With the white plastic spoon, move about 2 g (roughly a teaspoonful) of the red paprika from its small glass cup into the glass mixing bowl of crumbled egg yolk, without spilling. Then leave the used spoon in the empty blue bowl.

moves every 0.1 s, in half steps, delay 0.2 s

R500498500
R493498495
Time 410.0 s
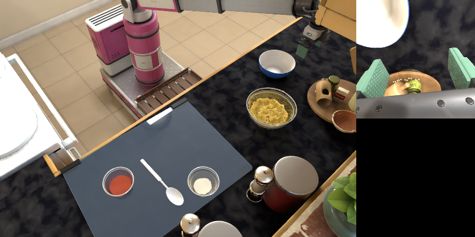C553 R624683469500600500578500562094e607642486

R484500487498500498497
R469500477495500493500
R453502466493500493496
R434504454491500493500
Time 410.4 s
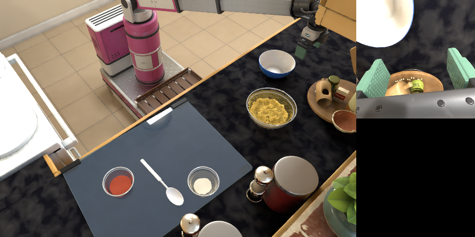C553 R621683467501600499578500562091e605642485

R422506442491500493497
R416506439
R412504438498498500496
R412504440
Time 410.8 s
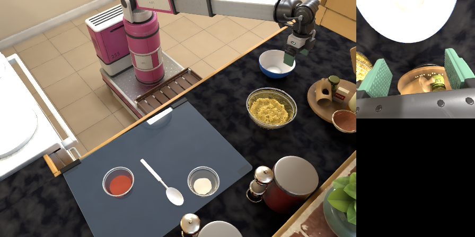C553 R606685456507600493578499562084e590643479

R412506440500500502497
R412506440
R412506440501500504497
R412506440
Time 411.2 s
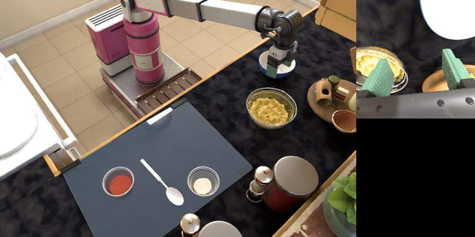C553 R587686443506600493578500563077e572645468

R414506440500500502496
R414504440500500502500
R412504440502498502497
R412506440
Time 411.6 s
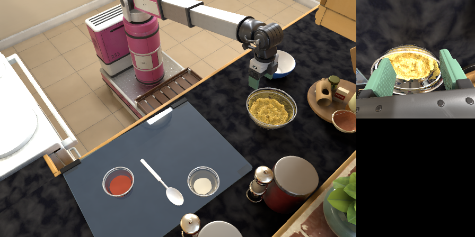C553 R568688430505600493577501563070e555646456

R414506440500500502496
R414506440499500504500
R414506440502500502497
R414506440502500502500
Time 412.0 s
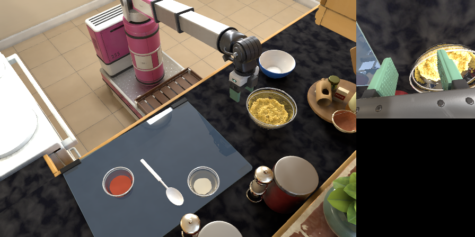C553 R548689417503600494577501564063e539648443

R414506440502500502496
R412506440
R414506440500500502497
R414506440500498502500
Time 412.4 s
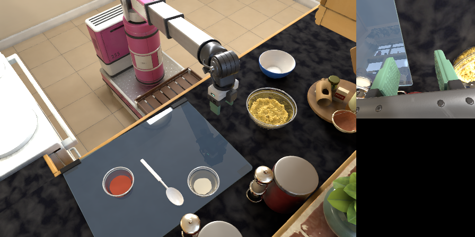C553 R529691404502600496577501564056e522649431

R414504440502498502497
R414504440
R414506442502500502496
R414506442
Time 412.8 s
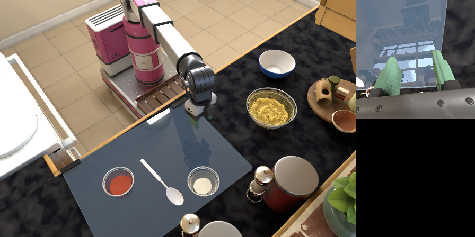C553 R510693391501600497576501565050e505650418

R414504440502500500497
R416504441
R414506440502500502497
R419510445
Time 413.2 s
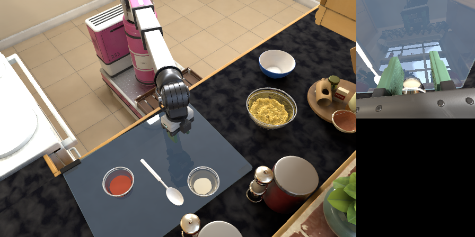C553 R491694378501600498576500565043e488651405

R427518450
R438528458502498500500
R453538466
R465542476
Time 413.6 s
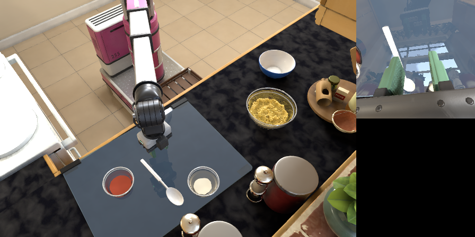C553 R473698366500600499576500565040e472654392

R476542484
R485534490
R491520495
R494510497
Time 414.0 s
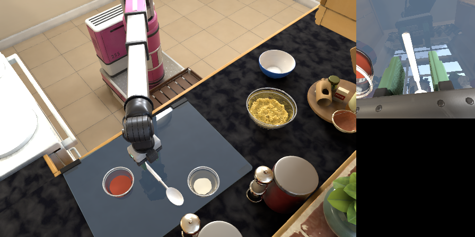C553 R466707361500600500576500566040e464662386

hold
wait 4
R504496501
R504494501
hold
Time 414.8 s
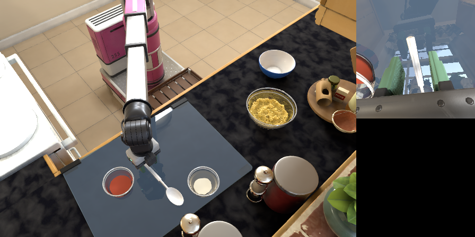C553 R465710361500600500576500566040e463666385

hold
hold
R500500502
R500506502
R500508500
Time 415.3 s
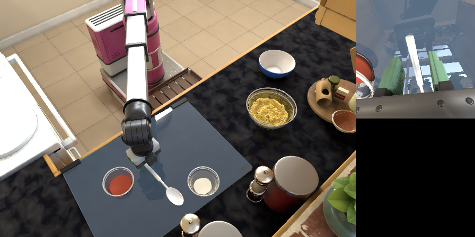C553 R465709361500600500576500566040e463665385

R500508500
R500508500
R500508500
R500508502
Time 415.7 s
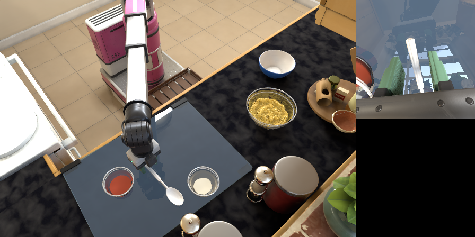C553 R465712361500600500576500566040e463667385

R500508502
R500506500
R502504500
R502502500
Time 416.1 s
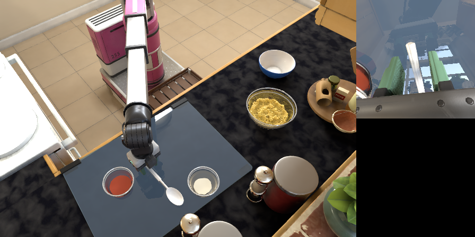C553 R465714361500600500576500566040e463669386

R502502500
R502498500
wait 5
R500498502500500500460
hold
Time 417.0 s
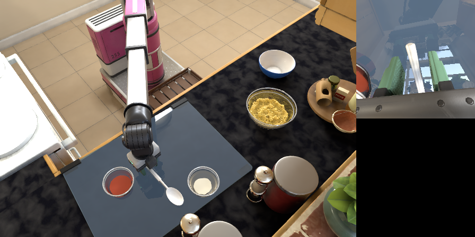C553 R465715361500600500576500566040e463670385

R502496502
R502496500
hold
hold
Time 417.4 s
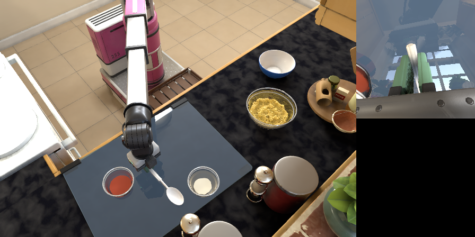C553 R465714361500600500576500566011e463670386

hold
R498488498500498500500
R495474495502494502500
R489454490503490505500
R484438485505486505500
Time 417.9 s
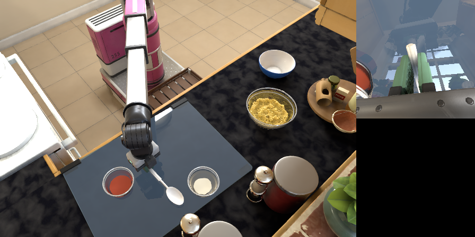C553 R464714360500600500575500566011e463669385

R477426480507482507500
R471418477507478509500
R463424476506476511500
R453438477508476515500
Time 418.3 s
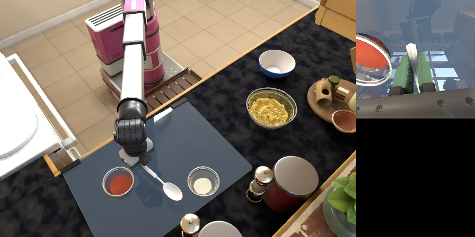C553 R460699357495600504566500575011e461658380

R443448477509474518500
R439458476509474520500
R439464476509474520500
R441464475509474520500
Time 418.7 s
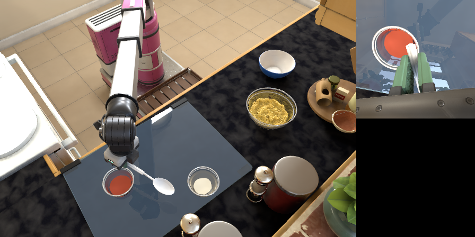C553 R448686351483598509550501586011e457645373

R445462473509474522500
R451462474509474522500
R457464477507476523500
R461466480505476523500
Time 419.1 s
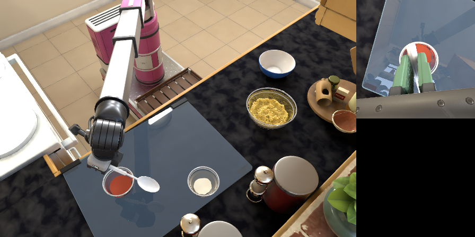C553 R437680346469594510535501594011e452640366

R465464480504478525500
R466462483502478527500
R468462485502478527500
R472462486502478527500
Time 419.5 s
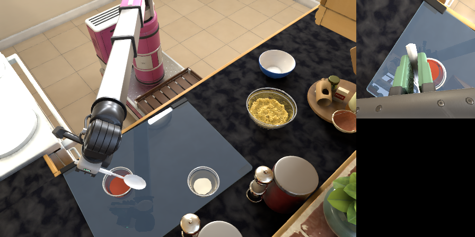C553 R426672341449586507515501599011e451637362

R476466486502480529500
R477470488500480528500
R477478492500480526500
R478484499498482524500
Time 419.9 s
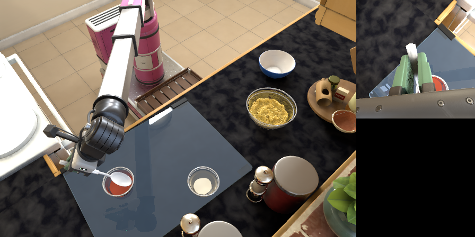C553 R420664338432573498499501600011e453635362

R482490501499486522500
R485496504497490518500
R489498504498494512500
R493498505499496508500
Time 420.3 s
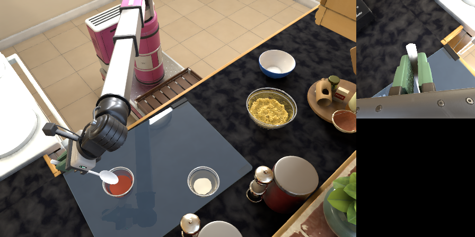C553 R415662337421560489486500599011e453638366

R498498502
hold
hold
hold
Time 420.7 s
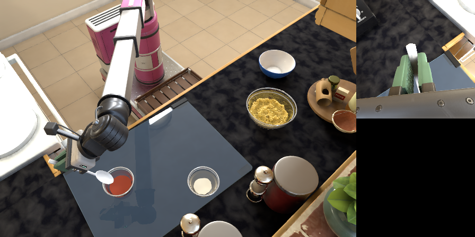C553 R413662337418556487484500599011e453641368

R508496503499500508500
R516498504498500514500
R527500506497500522500
R534504505493500529500
R538508506493500531500
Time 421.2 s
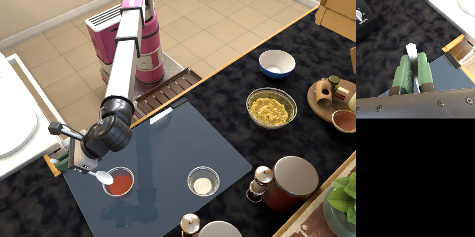C553 R415662338416552486484500599011e455643369

R539508508495500532500
R533512507496500526500
R521518505497500518500
R514516504498500510500
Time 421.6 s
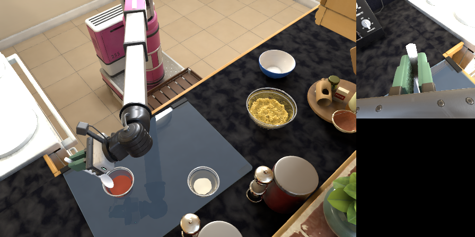C553 R422664339406531485484500599011e467654371

R508510501
R504504501
hold
hold
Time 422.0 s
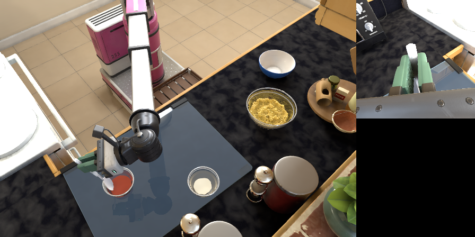C553 R426668339404523484484500599011e470662372

hold
hold
hold
hold
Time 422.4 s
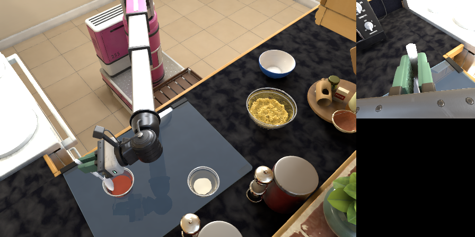C553 R426668339404523484484500599011e470662372

R500498502
hold
hold
hold
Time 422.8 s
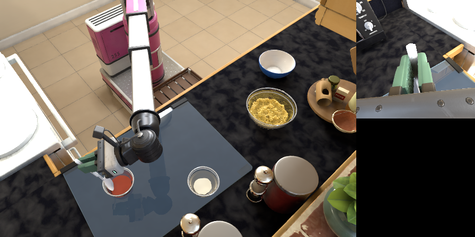C553 R426668340404523484484500599011e470662372

hold
hold
R502498500
R502500500
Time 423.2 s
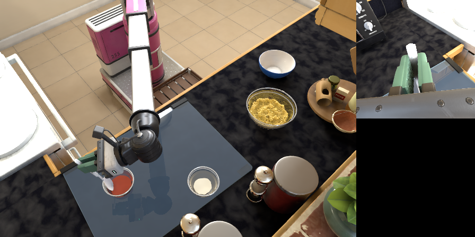C553 R425669340404523484484500599011e470662372

R502502500
R502502502
R502502502
R500504500
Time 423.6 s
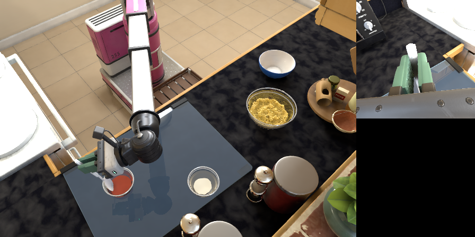C553 R425669339404523484484500599011e470662372

R502498500
R502496500
hold
hold
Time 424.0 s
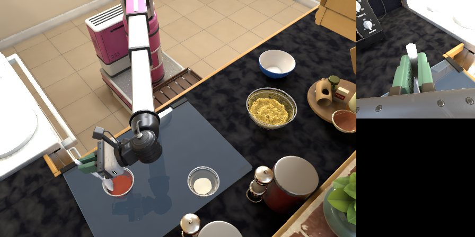C553 R425670340404523484484500599011e470663372

hold
hold
R500494500
R500490500
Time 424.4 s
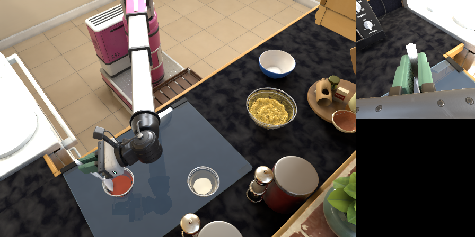C553 R425669340404523484484500599011e470663372

R502492502
hold
hold
hold
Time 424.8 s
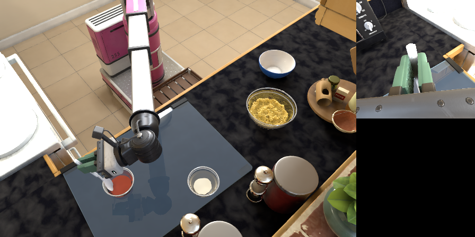C553 R425669339404523484484500599011e470662372

hold
hold
R496500499501500496500
R488504498502500488500
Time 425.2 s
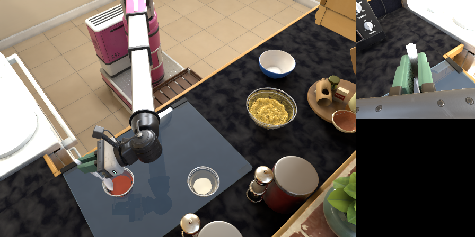C553 R425669340404523484484500599011e470662372

R480508497503500480500
R474512496504500474500
R472514496504500472500
R472516496504500472500
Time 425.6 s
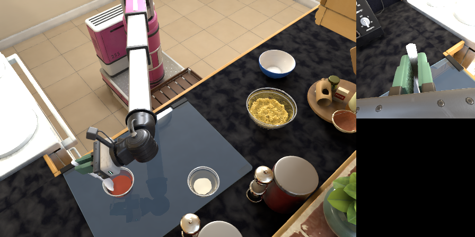C553 R423670339406531485484500599011e467660371

R476520496504500472500
R478524497507500471500
R480526497507500471500
R482526497504500472500
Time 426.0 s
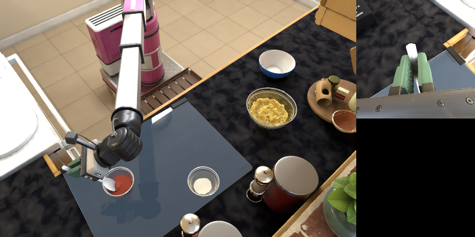C553 R417675338415550486484500599011e457655370

R488526498504500474500
R492526501504500474500
R496526501504500476500
R502524502503500478500
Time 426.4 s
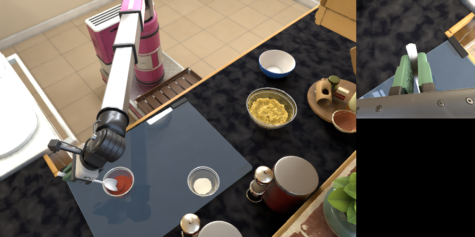C553 R413681337427568488484500599011e448653368

R504522501503500478500
R502520500503500478500
R498520500504500476500
R494520499504500472500
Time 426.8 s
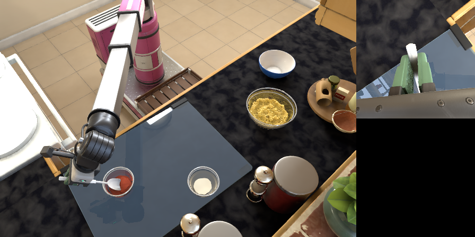C553 R412687337440580490484500599011e442654367

R490518500504500472500
R492516501506500473500
R492510499506500473500
R490502498504500474500
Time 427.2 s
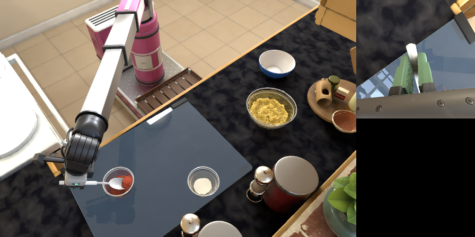C553 R410692337457590493484500599011e433654365

R492496501504500474500
R494494499504500476500
R494494499503500480500
R498494502502500486500
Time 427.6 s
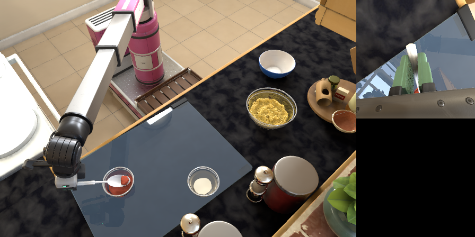C553 R408694337476597496484500599011e423652363

hold
R502496500500500498500
R502496500
hold
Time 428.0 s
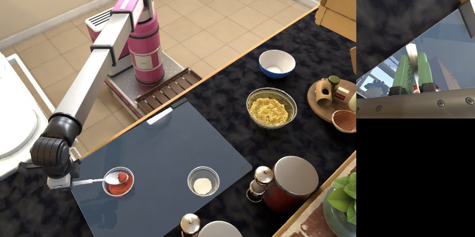C553 R407694336486599498484500599011e417651362

hold
hold
hold
R504496501
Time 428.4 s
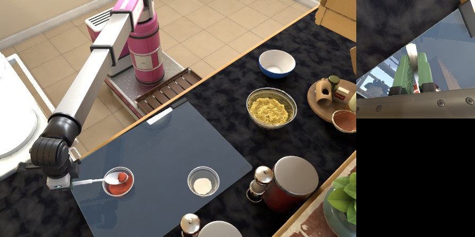C553 R407694336487599498484500599011e417651362

hold
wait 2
R510492503
R517486507500498500500
R529478510500496500500
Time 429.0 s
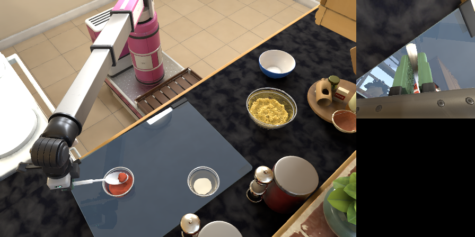C553 R407693336487599498484500599011e417650362

R540472514500496500500
R556468521500494500500
R567470526500494500500
R578476532500494500500
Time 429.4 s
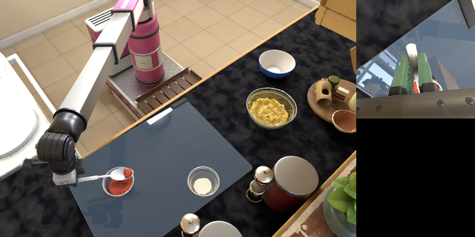C553 R413690338487599498481500598011e422647364

R586484533500492500500
R588492536500492498500
R591496538500494498500
R591498538500494500500
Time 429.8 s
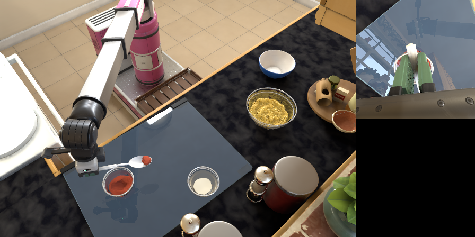C553 R429685344487599497476500597011e437643370

R594498537500492500500
R591498538500492498500
R591498538500494498500
R591498538500494498500
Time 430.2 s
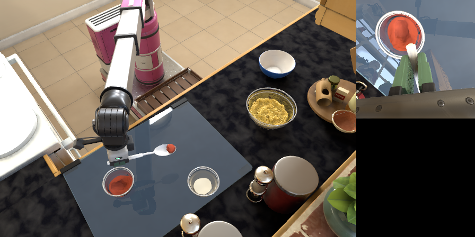C553 R447685351487599496472500596011e455643378

R593496539500494500500
R591496538500494500500
R591496538500494500500
R593494539500494500500
